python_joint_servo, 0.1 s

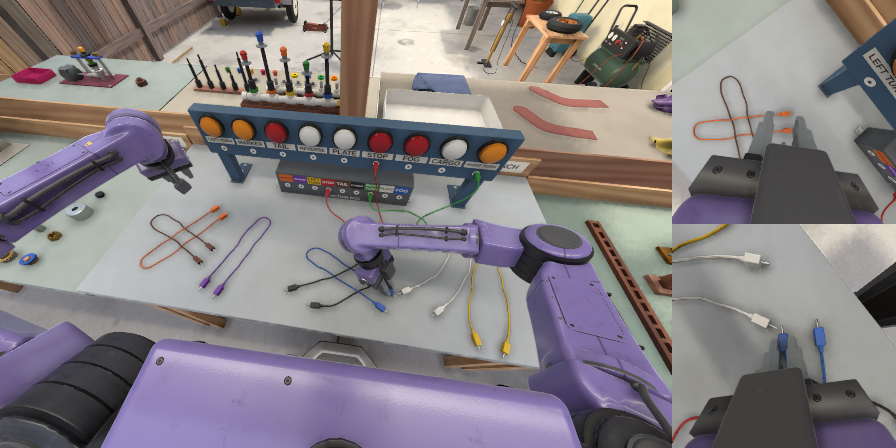R joints 77 24 80 109 -41 -138 -102, 332 -103 22, -23 -45 -86, -89 46 0, 12. L joints 142 84 41 111 -83 -94 95, 516 485 191, 39 32 -87, 64 -77 0, 30. Torso joints 740. Base. Head 7 56. Camera 121 9 624, 55 7 -83, 12 -99 0
right.servo_j([1.339, 0.414, 1.402, 1.904, -0.722, -2.407, -1.774])
right.gripper.move(0.012)
left.servo_j([2.477, 1.459, 0.722, 1.931, -1.457, -1.637, 1.662])
left.gripper.move(0.030)
torso.move(0.740)
base.move(0.000, 0.000, 0.000)
head.move(0.123, 0.979)

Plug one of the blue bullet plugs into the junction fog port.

right.servo_j([1.354, 0.425, 1.404, 1.898, -0.699, -2.384, -1.745])
right.gripper.move(0.000)
